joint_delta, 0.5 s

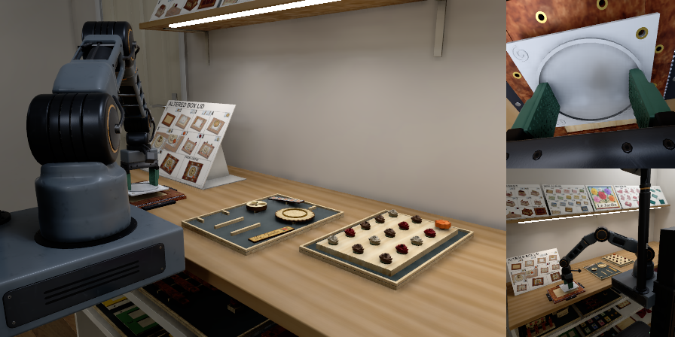R joints -53 56 75 2 51 -38, 389 445 849, -3 0 -100, -100 1 3, 77. Torso joints 518. Base. Camera -180 -663 1165, 66 71 -22, 73 -68 -1

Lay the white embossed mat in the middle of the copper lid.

R484557412500531517503
